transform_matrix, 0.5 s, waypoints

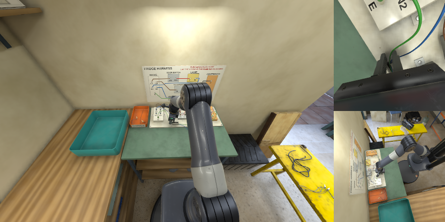R 597 124 29, 2 14 -99, 99 -15 0, 16. Base. Head 0 45. Camera 23 154 728, 71 0 -71, 0 -100 0
matrix: 0.146 0.989 0.024 0.597 0.979 -0.148 0.137 0.124 0.139 0.003 -0.990 0.029; gripper: 0.016
base: 0.000 0.000 0.000
head: 0.000 0.786

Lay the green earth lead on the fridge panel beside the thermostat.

matrix: 0.424 0.905 0.045 0.595 0.899 -0.426 0.097 0.107 0.107 -0.001 -0.994 0.094; gripper: 0.030
head: -0.003 0.786
